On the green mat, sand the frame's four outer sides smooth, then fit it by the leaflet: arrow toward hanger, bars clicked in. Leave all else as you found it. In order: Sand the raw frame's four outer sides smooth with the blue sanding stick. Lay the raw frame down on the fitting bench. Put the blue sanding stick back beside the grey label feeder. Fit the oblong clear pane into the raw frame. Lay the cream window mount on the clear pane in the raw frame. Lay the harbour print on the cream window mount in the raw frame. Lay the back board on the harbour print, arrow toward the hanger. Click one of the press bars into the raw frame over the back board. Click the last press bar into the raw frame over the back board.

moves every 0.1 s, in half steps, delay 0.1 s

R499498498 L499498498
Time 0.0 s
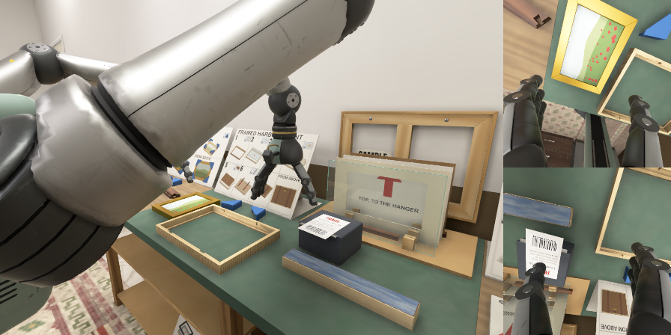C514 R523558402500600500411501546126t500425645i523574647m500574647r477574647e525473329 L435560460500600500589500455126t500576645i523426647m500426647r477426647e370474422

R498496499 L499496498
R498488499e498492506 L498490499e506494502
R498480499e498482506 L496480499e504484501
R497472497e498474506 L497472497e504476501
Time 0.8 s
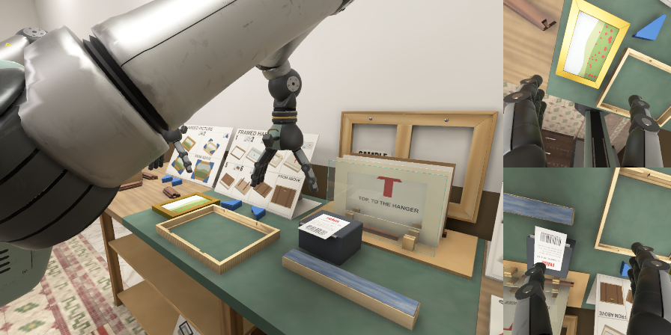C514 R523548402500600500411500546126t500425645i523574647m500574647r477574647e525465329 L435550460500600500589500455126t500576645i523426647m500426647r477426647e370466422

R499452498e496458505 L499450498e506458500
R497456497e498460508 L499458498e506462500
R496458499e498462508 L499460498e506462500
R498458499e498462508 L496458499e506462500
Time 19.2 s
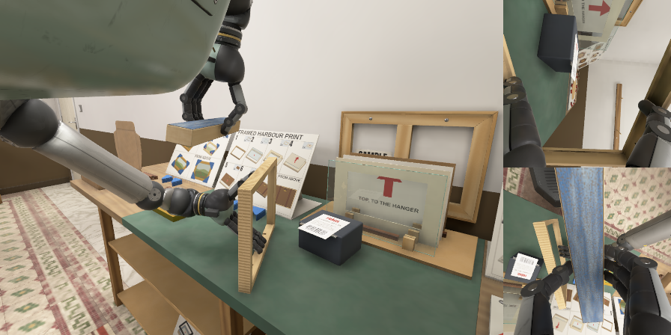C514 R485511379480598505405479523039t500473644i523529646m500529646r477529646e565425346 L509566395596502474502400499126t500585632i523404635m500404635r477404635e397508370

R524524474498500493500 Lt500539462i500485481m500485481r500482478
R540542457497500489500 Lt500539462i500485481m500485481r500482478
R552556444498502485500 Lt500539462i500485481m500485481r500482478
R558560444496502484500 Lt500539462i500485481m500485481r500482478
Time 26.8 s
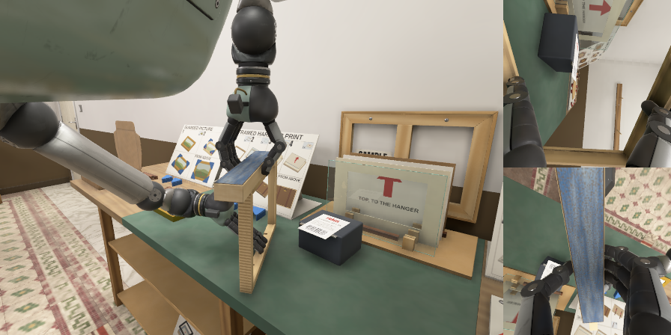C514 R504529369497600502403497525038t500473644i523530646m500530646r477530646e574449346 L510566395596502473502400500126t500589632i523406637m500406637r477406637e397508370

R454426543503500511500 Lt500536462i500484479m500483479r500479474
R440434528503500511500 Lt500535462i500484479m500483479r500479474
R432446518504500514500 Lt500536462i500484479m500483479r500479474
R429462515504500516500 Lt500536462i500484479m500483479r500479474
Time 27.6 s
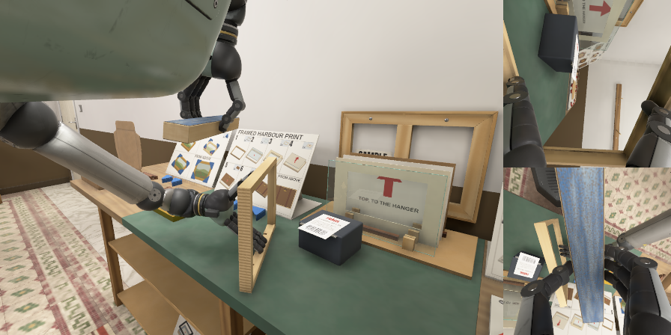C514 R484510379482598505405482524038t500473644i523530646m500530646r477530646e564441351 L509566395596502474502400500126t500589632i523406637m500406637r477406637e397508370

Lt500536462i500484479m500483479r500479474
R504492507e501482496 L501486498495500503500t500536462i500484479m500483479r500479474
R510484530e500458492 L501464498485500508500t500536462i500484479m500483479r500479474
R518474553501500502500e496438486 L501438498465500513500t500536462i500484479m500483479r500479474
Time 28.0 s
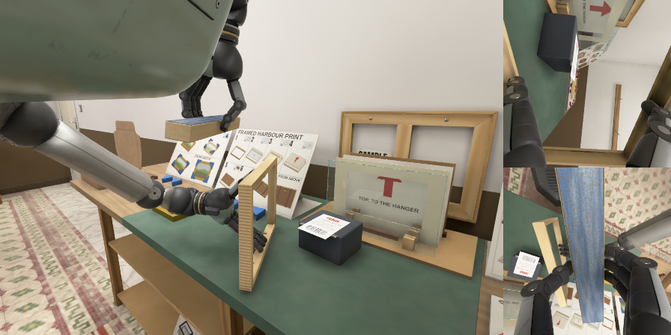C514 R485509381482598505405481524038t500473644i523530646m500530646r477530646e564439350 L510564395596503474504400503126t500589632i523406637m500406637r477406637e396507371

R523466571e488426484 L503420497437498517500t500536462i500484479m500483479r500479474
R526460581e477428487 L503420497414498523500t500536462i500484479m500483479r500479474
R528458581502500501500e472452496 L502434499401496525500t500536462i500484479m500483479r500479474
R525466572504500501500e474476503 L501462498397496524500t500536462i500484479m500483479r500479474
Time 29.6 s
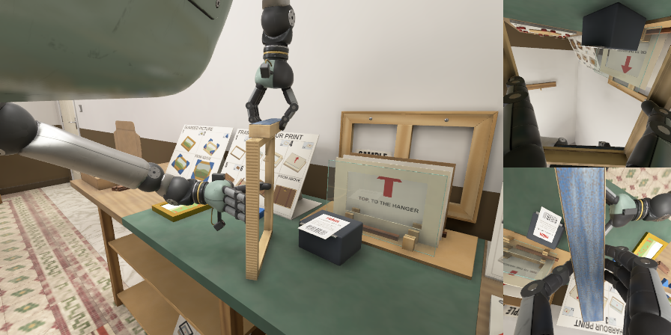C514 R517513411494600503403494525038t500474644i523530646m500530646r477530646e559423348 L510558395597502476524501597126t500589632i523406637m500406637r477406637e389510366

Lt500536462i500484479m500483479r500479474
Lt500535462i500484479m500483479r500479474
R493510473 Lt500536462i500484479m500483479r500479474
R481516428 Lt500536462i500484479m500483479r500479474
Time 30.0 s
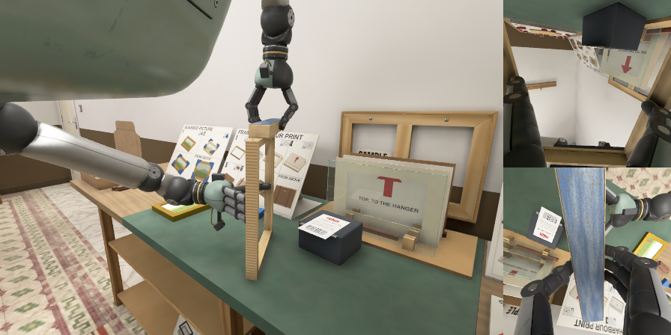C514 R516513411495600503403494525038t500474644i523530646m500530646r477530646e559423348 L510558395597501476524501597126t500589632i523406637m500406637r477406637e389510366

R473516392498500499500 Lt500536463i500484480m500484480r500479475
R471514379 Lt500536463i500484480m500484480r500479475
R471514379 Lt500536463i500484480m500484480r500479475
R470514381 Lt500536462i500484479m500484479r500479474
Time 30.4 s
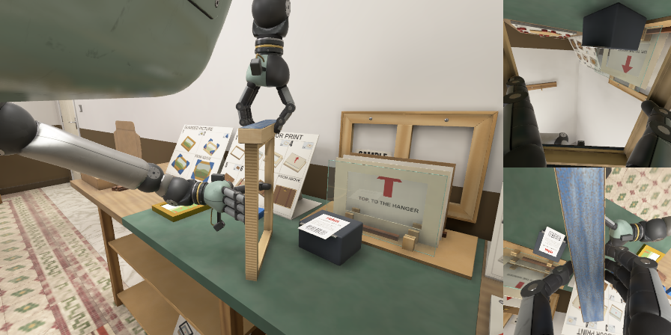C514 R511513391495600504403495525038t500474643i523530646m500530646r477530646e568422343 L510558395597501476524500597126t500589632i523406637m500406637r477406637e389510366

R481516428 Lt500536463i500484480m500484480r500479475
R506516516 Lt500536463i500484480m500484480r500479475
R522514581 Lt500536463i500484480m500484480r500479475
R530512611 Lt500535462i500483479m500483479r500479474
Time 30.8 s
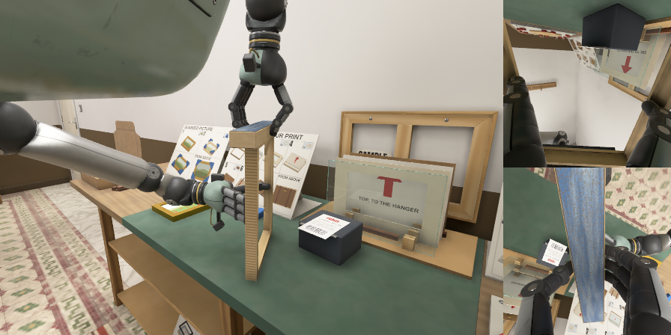C514 R510514385495600503403495525038t500474643i523530646m500530646r477530646e571423341 L510558395597502476524500597126t500590632i523407637m500407637r477407637e389510366

R532512611 Lt500535462i500483479m500483479r500479474
R532512611 Lt500535463i500483479m500483479r500479474
R519512562 Lt500535463i500483479m500483479r500479474
R495512474 Lt500535463i500483479m500483479r500479474
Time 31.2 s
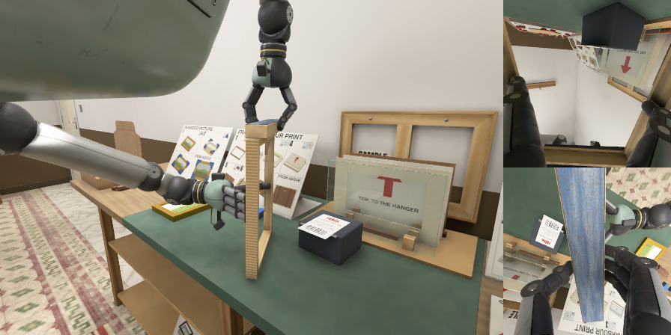C514 R515513407495600502403495525038t500474643i523530646m500530646r477530646e562425347 L510557396597501476524502597126t500590631i523407637m500407637r477407637e389510366

R478512410 Lt500535463i500483479m500483479r500479474
R474512384 Lt500535462i500483479m500483479r500479474
R473512379 Lt500535462i500483479m500483479r500479474
R470512381 Lt500535462i500483479m500483479r500479474
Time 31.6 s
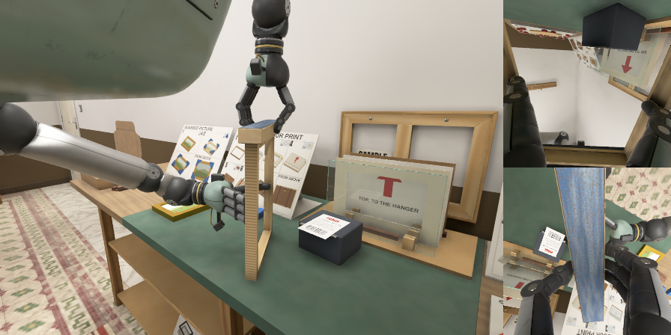C514 R511514391495600503403495525038t500474643i523530646m500530646r477530646e569425343 L510558395597502476524500597126t500589632i523406637m500406637r477406637e388510366

R481514430 Lt500535462i500483479m500483479r500479474
R505514518 Lt500535462i500483479m500483479r500479474
R522514581 Lt500535462i500483479m500483479r500479474
R531512609 Lt500535463i500483479m500483479r500479474
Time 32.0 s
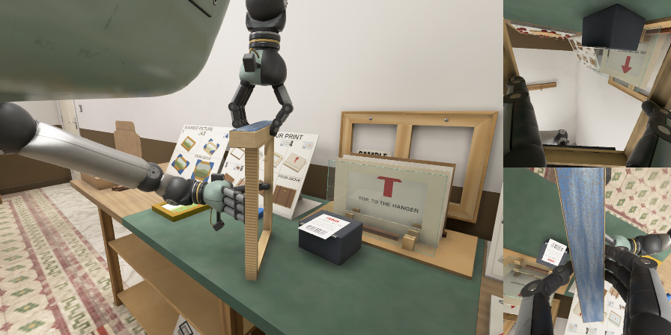C514 R510513385495600503403495525038t500474643i523530646m500530646r477530646e572426341 L509558395597502476524500597126t500590631i523407637m500407637r477407637e389510366

R531514613 Lt500535463i500483479m500483479r500479474
R532514611 Lt500535463i500483479m500483479r500479474
R519512562 Lt500535463i500483479m500483479r500479474
R495512474 Lt500535463i500483479m500483479r500479474
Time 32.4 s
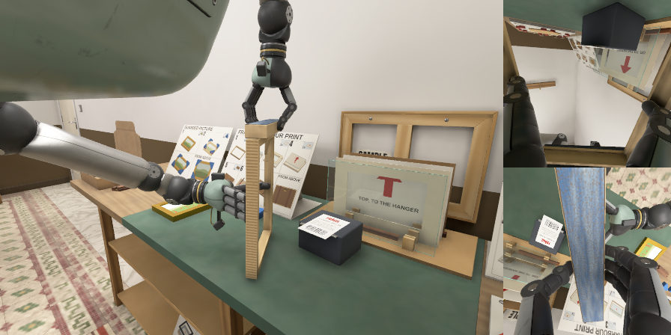C514 R515513407495600501403495525038t500474643i523530646m500530646r477530646e563427348 L510557396597502476524502597126t500590631i523407637m500407637r477407637e389510366

R478514410 Lt500535463i500483479m500483479r500479474
R472512381 Lt500535463i500483479m500483479r500479474
R473512379 Lt500535463i500483479m500483479r500479474
R470514381 Lt500535463i500483479m500483479r500479474
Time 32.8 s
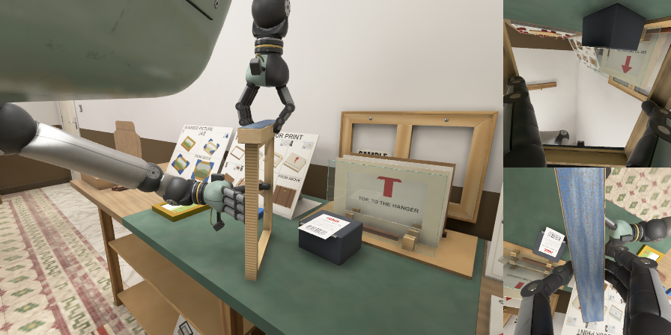C514 R511514391495600504403495525038t500474643i523530646m500530646r477530646e569428344 L510558395597502476524500597126t500589631i523407637m500407637r477406637e388510366

R483514430 Lt500535463i500483479m500483479r500479474
R506514516 Lt500535462i500483479m500483479r500479474
R522516581 Lt500535463i500483479m500483479r500479474
R531514609 Lt500535463i500483479m500483479r500479474
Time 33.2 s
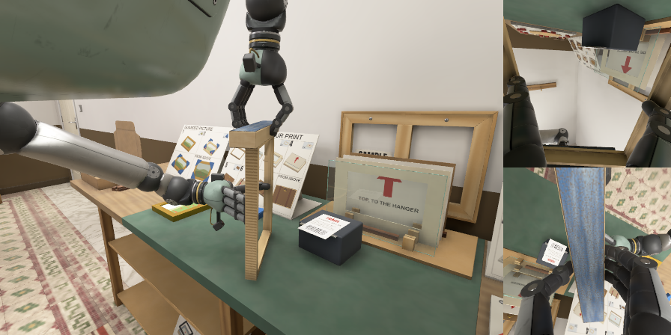C514 R510514385495600503403495525038t500474643i523530646m500530646r477530646e573429342 L509558395597502476524500597126t500590631i523407637m500407637r477407637e389510366

R531514613 Lt500535463i500483479m500483479r500479474
R532512611 Lt500535463i500483479m500483479r500479474
Lt500535463i500483479m500483479r500479474
R495514474 Lt500535463i500483479m500483479r500479474
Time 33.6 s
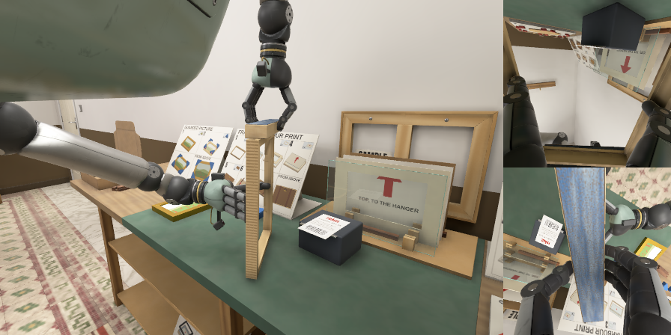C514 R515513407495600501403494525038t500474643i523530646m500530646r477530646e564430348 L510557396597502476524502597126t500590631i523407637m500407637r477407637e389510366

R479514408 Lt500535463i500483479m500483479r500479474
R474512382 Lt500535463i500483479m500483479r500479474
R473512379 L504496499498500499500t500535463i500483479m500483479r500479474
R470514381 Lt500535463i500483479m500483479r500479474
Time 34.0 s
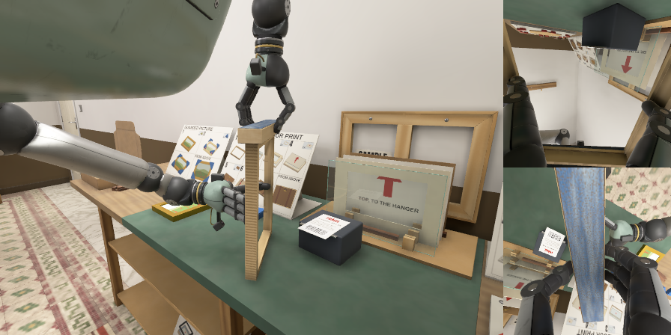C514 R511514391495600503403495525038t500474643i523530646m500530646r477530646e570431345 L510558395597502476524500597126t500589631i523407637m500407637r477407637e388510366

R474494409 Lt500535463i500483479m500483479r500479474
R487462459498500501500 Lt500535463i500483479m500483479r500479474
R479436506500500506500 Lt500535463i500483479m500483479r500479474
R451428525501500511500 Lt500535463i500483479m500483479r500479474
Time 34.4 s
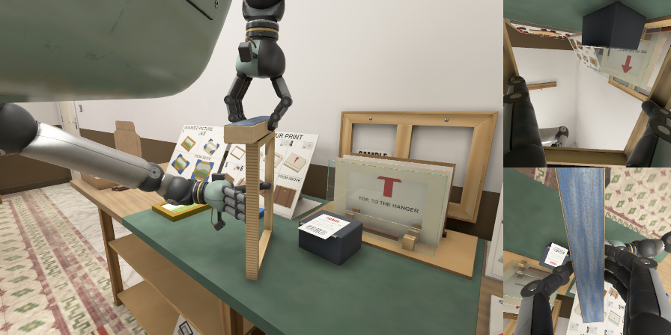C514 R507509378494600503403494525038t500474644i523530646m500530646r477530646e575430341 L510557395597501476524500597126t500590631i523407637m500407637r477407637e389510366

R426440526504500516500 Lt500535463i500483479m500483479r500479474
R410458524505500518500 Lt500535463i500483479m500483479r500479474
R425474515504500516500 Lt500535463i500483479m500483479r500479474
R465488506 Lt500535463i500483479m500483479r500479474
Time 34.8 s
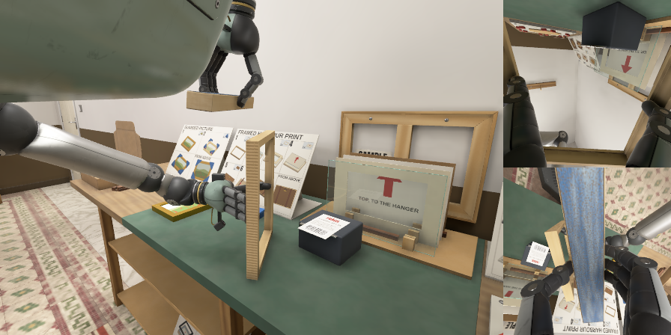C514 R491497384483598506405482525038t500474644i523530646m500530646r477530646e568426344 L510557395597501476524501597126t500590631i523407637m500407637r477407637e389510366

Lt500535463i500483479m500483479r500479474
Lt500535463i500483479m500483479r500479474
L501498496t500535463i500483479m500483479r500479474
R499498496 Lt500535463i500483479m500483479r500479474
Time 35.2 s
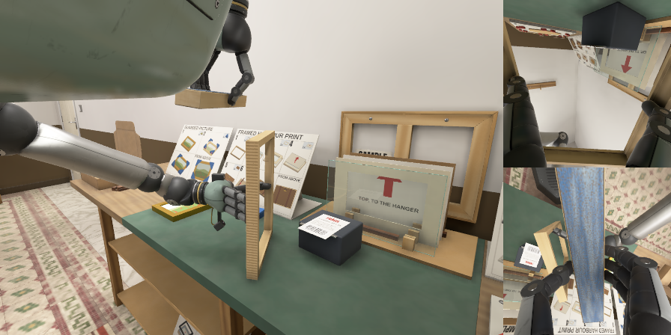C514 R489497384481598506405480525038t500474644i523530646m500530646r477530646e566426345 L510557395597501476524501597126t500590631i523407637m500407637r477407637e389510366

Lt500535463i500483479m500483479r500479474
R497498497500498500500 L499492498498500501500t500535463i500483479m500483479r500479474
R487500500e484488504 L500472500489500503500t500535463i500483479m500483479r500479474
R483500501501498498500e477482506 L500454500473500507500t500535463i500483479m500483479r500479474
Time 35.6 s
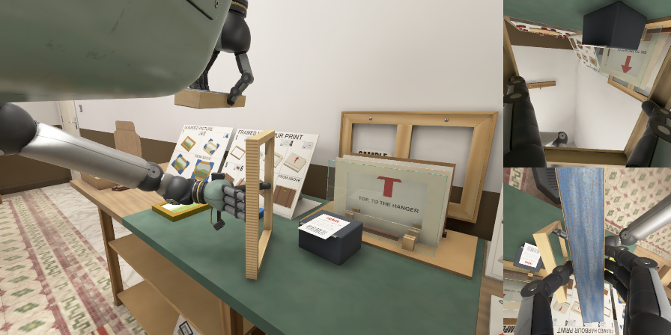C514 R488497384481598506405480524038t500474644i523530646m500530646r477530646e566426345 L510556395597501476524503597126t500590631i523407637m500407637r477407637e388510366

R490498499501498498500e484490506 L501448498446498513500t500535463i500483479m500483479r500479474
Re495498503 L501456496422496519500t500535463i500483479m500483479r500479474
L501476496403496524500t500535463i500483479m500483479r500479474
L499504496397496526500t500535463i500483479m500483479r500479474
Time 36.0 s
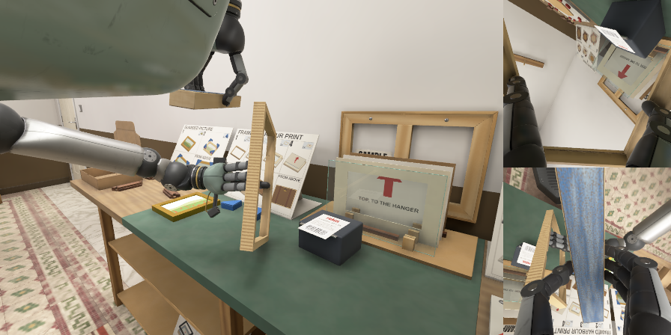C514 R486497385482598506405481523038t500474644i523530646m500530646r477530646e563424346 L510547396597501477519550585126t500590631i523407637m500407637r477407637e384510365

L499534496397496524500t500535463i500483479m500483479r500479474
R502506492 L497560497404494522500t500535463i500483479m500483479r500479474
R510526480499500498500e504490493 L497572497419496520500t500535463i500483479m500483479r500479474
R519548464498500493500e507486490 L499570498439498516500t500535463i500483479m500483479r500479474
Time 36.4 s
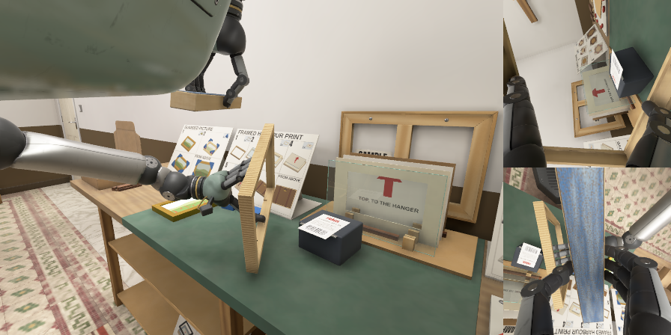C514 R486499384482598506405481523038t500474644i523530646m500530646r477530646e564424346 L509556395598503480503596527126t500590631i523407637m500407637r477407637e387516360

R527566450498500491500e516508494 L499556496462498510500t500535463i500483479m500483479r500479474
R532580441498500491500e521530500 L499538496482498505500t500535463i500483479m500483479r500479474
R534584439498500491500e520538504 L501518498493500502500t500535463i500483479m500483479r500479474
R538582442496500491500e517542505 Lt500535463i500483479m500483479r500479474
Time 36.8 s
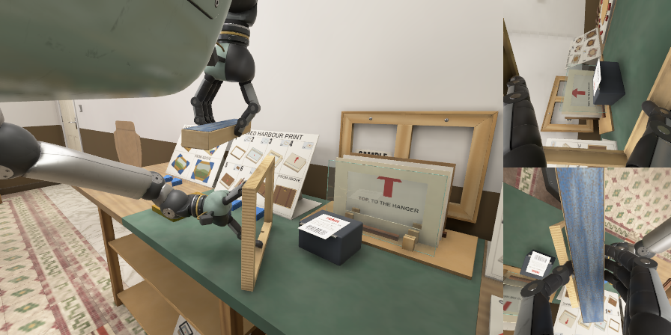C514 R493515374489599504404488523038t500474644i523530646m500530646r477530646e567425345 L509567395598503480497600501126t500590631i523407637m500407637r477407637e394520358

R545570455496500491500e516534501 Lt500535463i500483479m500483479r500479474
R546558470497500489500 Lt500535463i500483479m500483479r500479474
R532548484 Lt500535463i500483479m500483479r500479474
R515536492 Lt500535463i500483479m500483479r500479474
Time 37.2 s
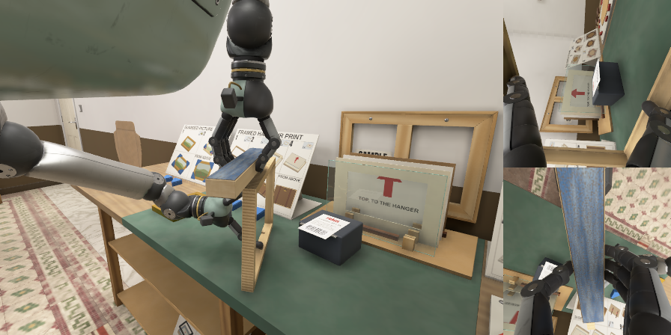C514 R502530366496600502403496524038t500474644i523530646m500530646r477530646e570433345 L509567395598503480497600501126t500590631i523407637m500407637r477407637e395519359

R503516497501500498500 Lt500535463i500483479m500483479r500479474
R501502498 Lt500535463i500483479m500483479r500479474
Lt500535463i500483479m500483479r500479474
Lt500535463i500483479m500483479r500479474
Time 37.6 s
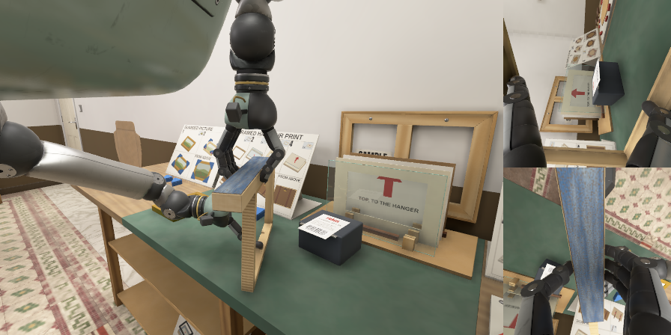C514 R503533365497600502403497523038t500474644i523530646m500530646r477530646e571436346 L509567395598503480497600501126t500590631i523407637m500407637r477407637e395519359

Lt500535463i500483479m500483479r500479474
Lt500535463i500483479m500483479r500479474
L501498496t500535463i500483479m500483479r500479474
Lt500535463i500483479m500483479r500479474
Lt500535463i500483479m500483479r500479474
Lt500535463i500483479m500483479r500479474
Lt500535463i500483479m500483479r500479474
Lt500535463i500483479m500483479r500479474
R506506531 Lt500535463i500483479m500483479r500479474
R517512576 Lt500535463i500483479m500483479r500479474
R526514603 Lt500535463i500483479m500483479r500479474
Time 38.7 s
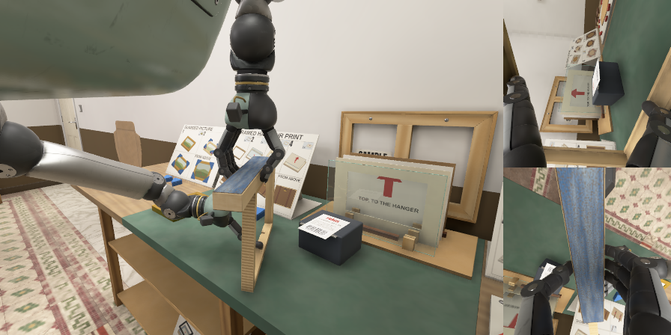C514 R503533368497600502403496523038t500474644i523530646m500530646r477530646e571436346 L509567395598503480497600501126t500590631i523407637m500407637r477407637e395519359

R530514611 Lt500535463i500483479m500483479r500479474
R532512611 Lt500535463i500483479m500483479r500479474
R531512613 L503498497t500535463i500483479m500483479r500479474
R530512611 Lt500535463i500483479m500483479r500479474
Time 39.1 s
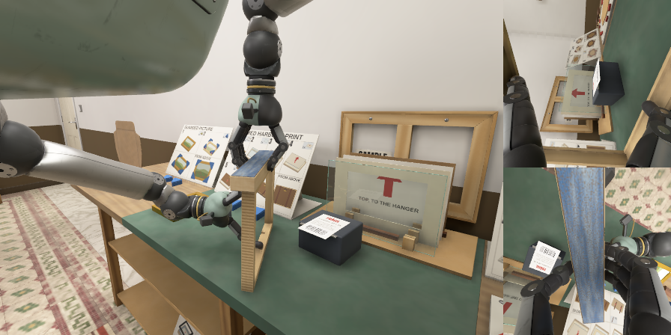C514 R509533390496600501403496523038t500474644i523530646m500530646r477530646e567437348 L509567395598503480497600501126t500590631i523407637m500407637r477407637e396519359

R532512611 Lt500535463i500483479m500483479r500479474
R532512611 Lt500535463i500483479m500483479r500479474
R529512607503500497500 Lt500535463i500483479m500483479r500479474
R514512546 Lt500535463i500483479m500483479r500479474
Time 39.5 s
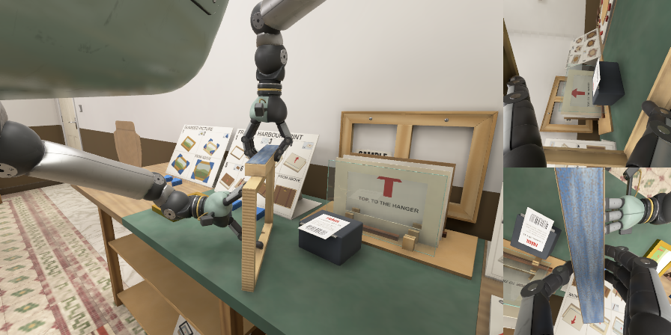C514 R514533413496600501403496523038t500474644i523530646m500530646r477530646e556439354 L509567395598503480497600501126t500590631i523407637m500407637r477407637e396519359

R493512458 Lt500535463i500483479m500483479r500479474
R481512401 L501500496501500502500t500535463i500483479m500483479r500479474
R475512378498500499500 L503498497t500535463i500483479m500483479r500479474
R473514378 Lt500535463i500483479m500483479r500479474
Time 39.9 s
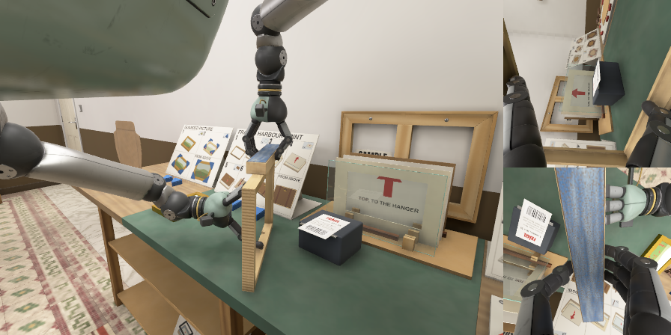C514 R514533412497600503403496524038t500474644i523530646m500530646r477530646e559440353 L509567395598502480498600501126t500589631i523407637m500407637r477407637e395519359

R473514379 Lt500535463i500483479m500483479r500479474
R473516379 Lt500535463i500483479m500483479r500479474
R473516379 Lt500535463i500483479m500483479r500479474
R473516378 Lt500535463i500483479m500483479r500479474
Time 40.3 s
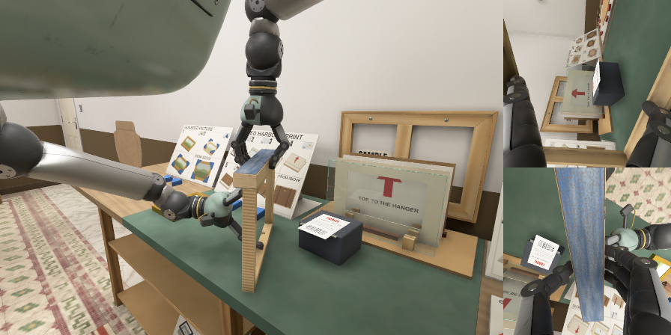C514 R508534388496600504403496524038t500474644i523530646m500530646r477530646e569441348 L509567395598503480497600501126t500590631i523407637m500407637r477407637e395519359

R475516380 Lt500535463i500483479m500483479r500479474
R490516443 Lt500535463i500483479m500483479r500479474
R510516530 Lt500535463i500483479m500483479r500479474
R524514588 Lt500535463i500483479m500483479r500479474
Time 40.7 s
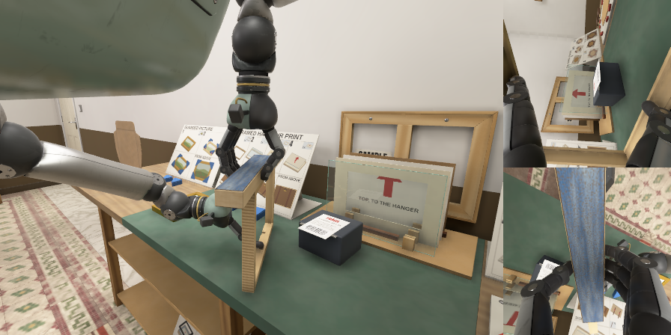C514 R504534370497600504403496523038t500474644i523530646m500530646r477530646e572442346 L509567395598503480498600501126t500589631i523407637m500407637r477407637e396519359

R530514613 Lt500535463i500483479m500483479r500479474
R531514615 Lt500535463i500483479m500483479r500479474
R531512613 Lt500535463i500483479m500483479r500479474
R532512611 Lt500535463i500483479m500483479r500479474
